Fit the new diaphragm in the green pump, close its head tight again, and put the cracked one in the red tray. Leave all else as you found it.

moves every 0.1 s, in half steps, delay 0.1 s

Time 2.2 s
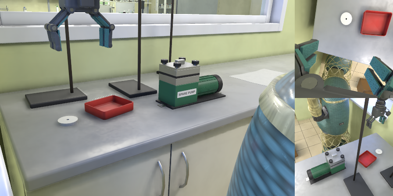C519 R460522403501600500581499558112e579442400

hold
R511496512500520500500
R526490530500552502500
R547482553500570502500e541476469
R567478574500576500500e550478475
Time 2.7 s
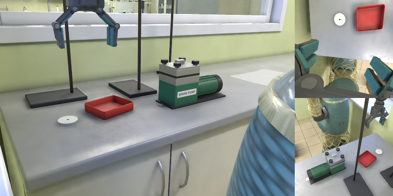C519 R464521408500600500593500536112e581440397

R575482587500576500500e552480477
R576486591500576500500e548482476
R576488589500576498500e540484475
R576490589500576498500e532486476
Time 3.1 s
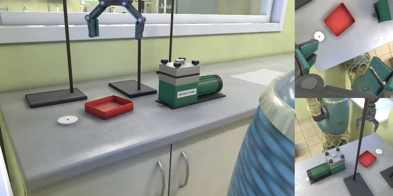C519 R480517427499600499598500479112e592436392

R578494594502576498500e527488478
R580496594502576498500
R578496592500576498500
R578498592500576498500e506494485
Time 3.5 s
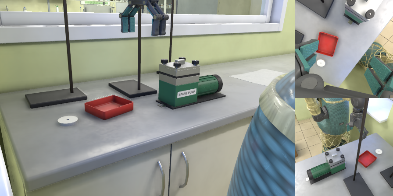C519 R497515447500600499570500429112e599434387

R576502591502576498500e501496490
R578504592502576498500e495496493
R568502578500576498500e483496492
R552502560500574498500e470496486
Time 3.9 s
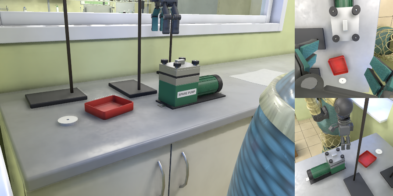C519 R514515467499600499519499402112e600433385

R531502539502554498500e472496486
R512502516502524498500
R502500502
hold
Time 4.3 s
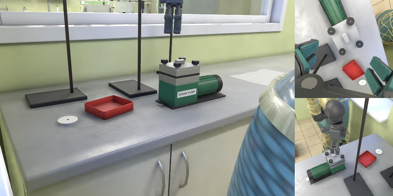C519 R520516474500600500487500401112e596432384

hold
R498500498500500500500
R496508499500500500460
R484536500500500500460
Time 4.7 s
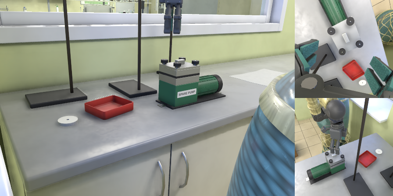C519 R520516473500600500487500401112e595432383

R471566502500500500460
R469584502500500500460e470514526
R478580501500500500464e476514527
R490556499e485510518
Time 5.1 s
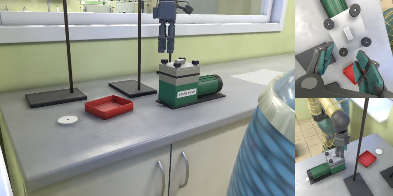C519 R515530474500600500487500401052e590434387

R496532497e493506509
R498520498e497504504
R500514498500500500464e499502504
hold
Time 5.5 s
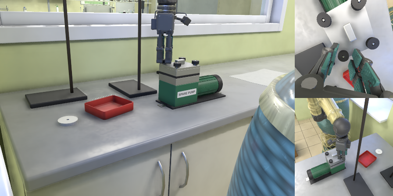C519 R514538474500600500487500401032e588436390

R500502500
hold
hold
hold
R498500498500454500500
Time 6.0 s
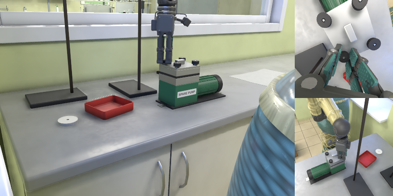C519 R514538474500600500487500401021e588436390

R498500500500406500500e566520551
R498500500500386500500
R498500500500384502500e578536567
R498500500498386502500
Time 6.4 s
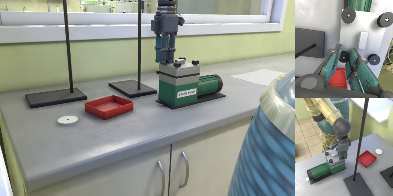C519 R514538474501600501550500414021e597439398

R498500500498386502500e569546568
R496500499498386502500
R496500499498384502500e556552562
R496500499500386500500e550554559
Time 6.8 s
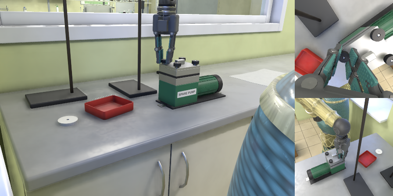C519 R514538474501600500598499480021e611448411

R496500499500386500500
R496500499500386500500e539552554
R496498499500386500500
R496498499498386500500e528552544
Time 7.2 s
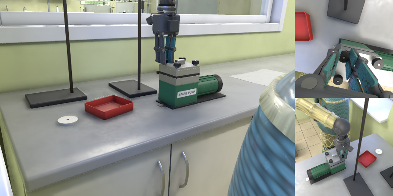C519 R514538474501600500579499561021e621458423

R496498499500386500500
R496498499500386500500e523550540
R496498501500386500500
R496498501500388500500
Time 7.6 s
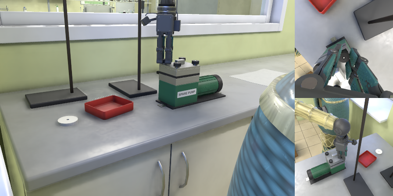C519 R514538474501600500507500600021e626469431

R496498501500390500500e514544530
R496498501500392500500
R496498501500392502500e511540526
R496498501500392500500
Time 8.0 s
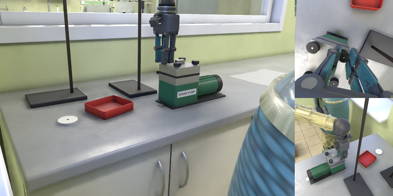C519 R514538474501600500432500574021e629477437

R496498501500392500500e507538523
R496498501500392500500
R496498501500392500511e505534521
R496498501500420500500
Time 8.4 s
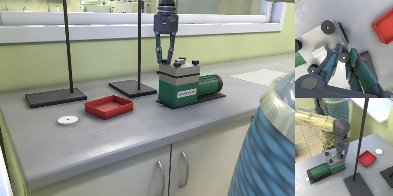C519 R514538474500600500400500502021e631485442

R498498502500462500500
hold
hold
R500490498500520500500
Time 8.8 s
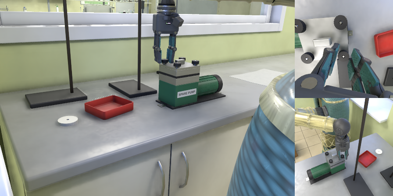C519 R514538474500600500403500475032e631488444

R500476500500550500500
R498474498500578500500e494472483
R498486498500596500500e494472483
R498498500500604500500e497470481
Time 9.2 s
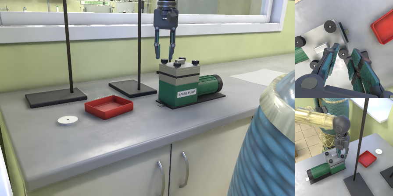C519 R514534474500600500402500517032e630484442

R500500500500608502500
R500498498500610500500
R500498498500610500500e491462475
R498500498500610500500
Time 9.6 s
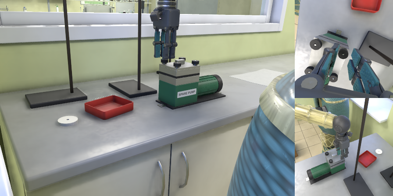C519 R514534474500600500445500584032e629476437

R500500500498610502500
R498498500500612502500e486460470
R498498498500610500500
R500500498500610500500e479458465
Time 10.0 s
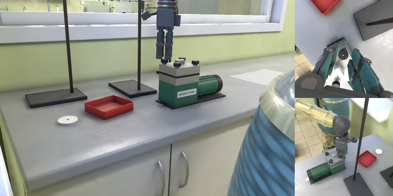C519 R514534474500600500525500597032e626468431

R500498498500614500500
R500498498498616500500e472452458
R498498498498616500500
R498500500500616500500e462452450
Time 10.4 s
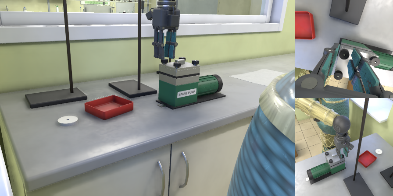C519 R514534474500600499589500545032e621458422

R500500500500616500500
R500500498500616500500e455454445
R500498500500618500500
R500500500500616498500e441456441
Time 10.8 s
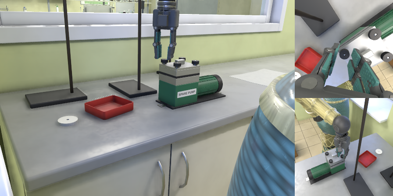C519 R514534474500600500591500460032e612447411

R500498498500616498500
R500502498500614500500e434466438
R500514500500598500500
R502526500500578500468
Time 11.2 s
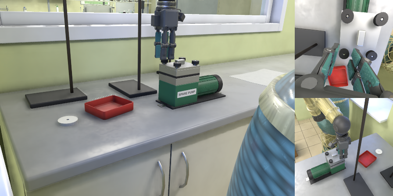C519 R514534474500600500530500405032e599439398

R500522500500544500500e468492483
Re492498497
hold
R500500500500490500500
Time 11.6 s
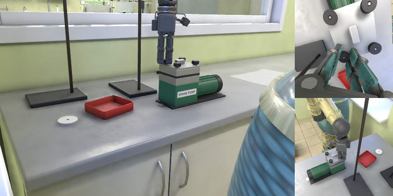C519 R514538474500600500502500400021e591437393

R498500500500450500500e535512527
R498500500500406500500e563524553
R498500500500384500500
R498500500500378500500e576540567
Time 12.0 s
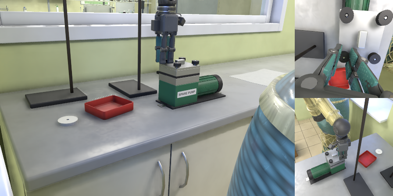C519 R514538474500600500547500412021e598439398

R496500499500378502500
R496500499500378502500e566550566
R496498499500378502500
R496498499500380502500e554556562
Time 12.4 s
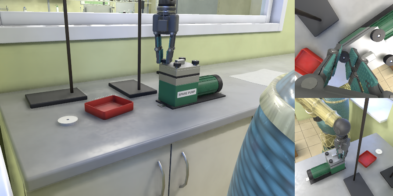C519 R514538474501600500598499482020e612448412

R496498499500380502500
R496498499500382500500e539556554
R496498499500386500500
R496498499500384500500e528552544
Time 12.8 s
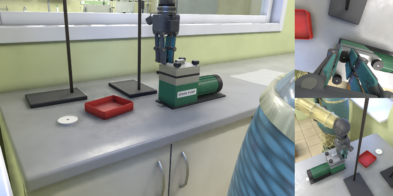C519 R514538474501600500577499564020e621459423

R496498499500384500500
R496498501500386500500e521548539
R496498501500388500500
R496498501500388500500e516544532
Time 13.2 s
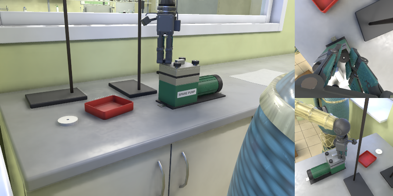C519 R514538474501600500503500600020e627469432

R496496501500388500500
R496496501500390500500e510542528
R496496501500390500500
R496496501500388500500e507538523
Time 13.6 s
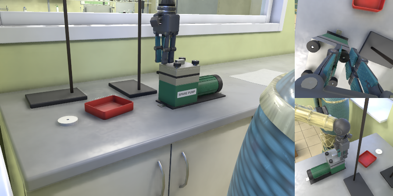C519 R514538474501600500429501570020e629478438

R496496501500390500500
R496496501500390500500e505534521
R496496501502394500500
R498496502502430500500
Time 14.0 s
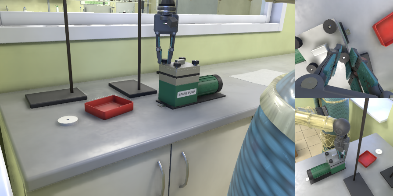C519 R514538474501600500400500497020e631485442

R496496501500472500500
hold
hold
R498496500502500500511
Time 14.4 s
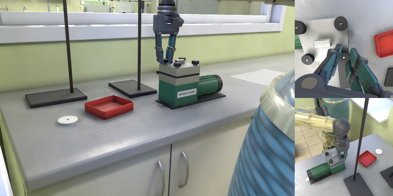C519 R514538474501600499403500476020e631488444

R500494500502504500500
R500482500500530500500e501492494
R500472498500560502500e498480488
R498478498500586502500e496470483
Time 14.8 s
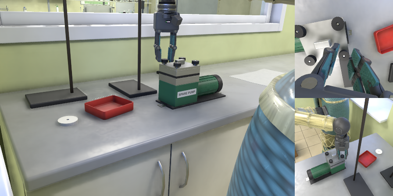C519 R514536474500600500400500491032e631487443

R498490498500600500500e495468481
R498498500498606500500e493466479
R500502500498610500500
R500498500500610500500e493464475
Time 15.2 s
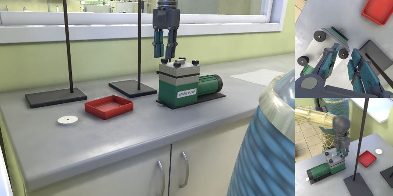C519 R514534474500600499421500561032e630480439

R498498498500612500500
R498500498500610500500
R500500500500610500500e488460470
R500498498500610500500
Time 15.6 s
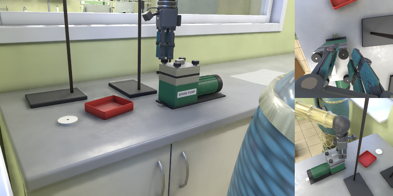C519 R514534474500600500493500600032e628471433

R500498500500610500500e484458468
R498498500500612500500
R498500498500614500500e475454460
R498500498500616500500
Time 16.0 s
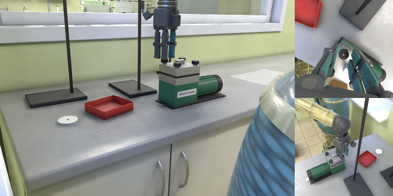C519 R514534474500600500569500573032e624462426

R500500500500618500500e466452453
R500498500500616500500
R500498498500614500500e457452448
R498498498500616500500
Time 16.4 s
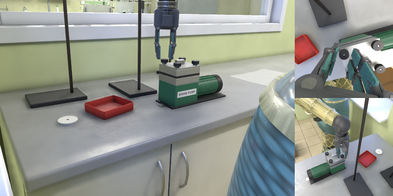C519 R514534474500600500600500494032e616452416

R498498500500618500500e445456442
R500498500500616500500
R500500500500616500500e436462439
R500506498500606500500
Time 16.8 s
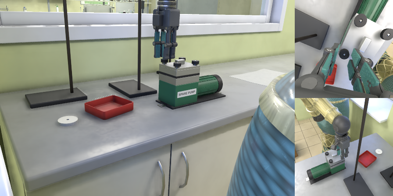C519 R514534474500600500559500419032e605442403

R500520498500592498500e438478455
R500526500500566498468e451488473
R500518500500530500500e477496489
Re495500495
